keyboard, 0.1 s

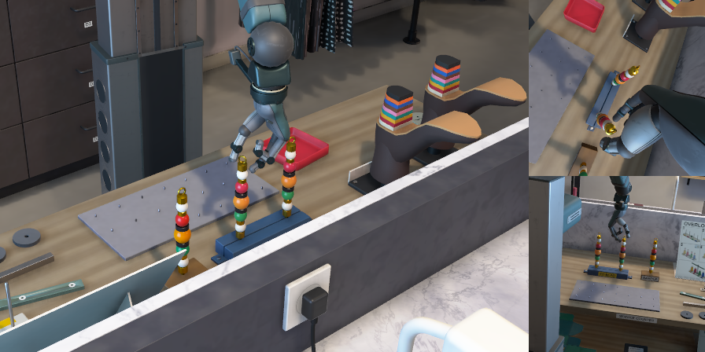R -1 849 1371, -55 80 -24, 74 60 31, 20, tips 16 22 124, 15 71 126, 6 44 74. Base. Camera 1048, 2 54 84, 100 -4 0

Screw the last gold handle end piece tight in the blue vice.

> w1 q12
